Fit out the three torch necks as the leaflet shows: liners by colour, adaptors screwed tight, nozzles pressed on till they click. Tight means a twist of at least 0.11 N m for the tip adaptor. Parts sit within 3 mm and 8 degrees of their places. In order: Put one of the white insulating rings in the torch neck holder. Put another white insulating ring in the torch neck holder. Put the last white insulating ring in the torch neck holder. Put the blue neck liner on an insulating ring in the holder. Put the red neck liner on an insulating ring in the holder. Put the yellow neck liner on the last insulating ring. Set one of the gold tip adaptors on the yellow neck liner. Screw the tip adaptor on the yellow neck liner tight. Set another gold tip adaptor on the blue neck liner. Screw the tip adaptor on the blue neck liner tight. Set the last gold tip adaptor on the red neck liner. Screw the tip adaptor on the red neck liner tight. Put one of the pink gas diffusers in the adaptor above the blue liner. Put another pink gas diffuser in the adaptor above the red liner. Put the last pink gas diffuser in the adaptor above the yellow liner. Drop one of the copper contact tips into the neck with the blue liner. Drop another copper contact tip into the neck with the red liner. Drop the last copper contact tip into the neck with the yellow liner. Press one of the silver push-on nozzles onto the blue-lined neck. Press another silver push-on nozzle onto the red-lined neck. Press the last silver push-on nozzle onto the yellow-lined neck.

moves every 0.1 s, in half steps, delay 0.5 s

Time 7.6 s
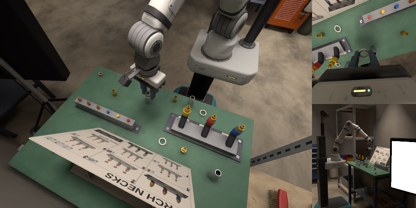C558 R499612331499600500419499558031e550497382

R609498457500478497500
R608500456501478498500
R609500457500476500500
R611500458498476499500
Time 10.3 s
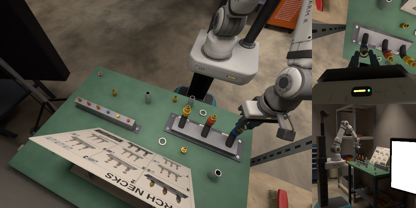C558 R576619301500600500400499506031e580497368

R500500500
hold
R500500500500500500512
hold
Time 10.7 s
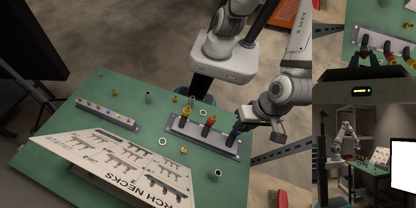C558 R576624302500600500400500506031e580499365

hold
hold
hold
hold
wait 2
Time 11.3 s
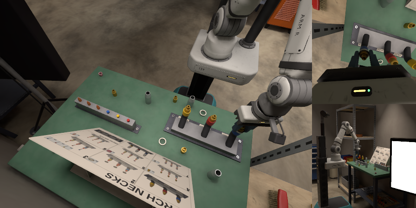C558 R577624302499600500400499506031e580499365

R500482500
R500464500
R498442503
R492434511500504500503
R474446538500512500500
